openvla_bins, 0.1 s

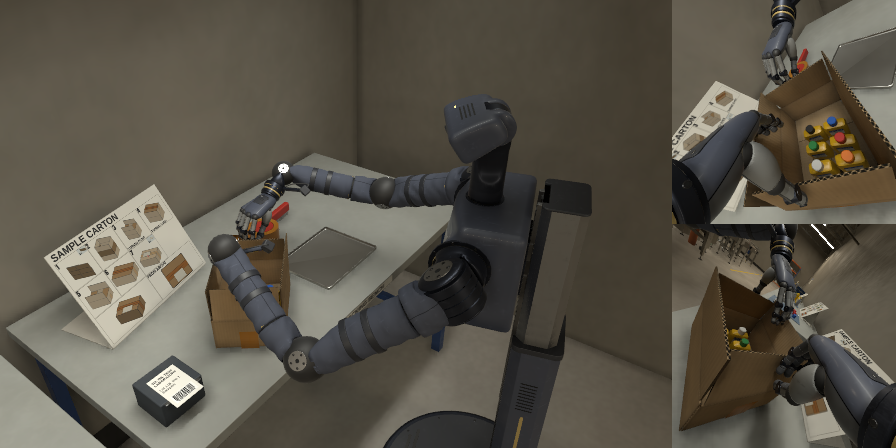R -238 48 1646, -19 95 25, -54 11 -84, 9, tips 15 34 124, 20 57 124, 4 60 125, -13 60 122, -28 62 109. L -263 146 1470, 0 78 62, 25 60 -76, 96, tips 14 15 122, 21 -106 124, 4 -107 126, -13 -107 122, -28 -103 103. Base. Camera 1088, -2 -84 -54

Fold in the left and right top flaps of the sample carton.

128 138 122 127 128 129 29 128 128 128 128 128 128 128 128 128 128 128 128 128 128 128 128 128 140 126 128 128 247 128 128 128 128 128 128 128 128 128 128 128 128 128 128 128 128 128 128
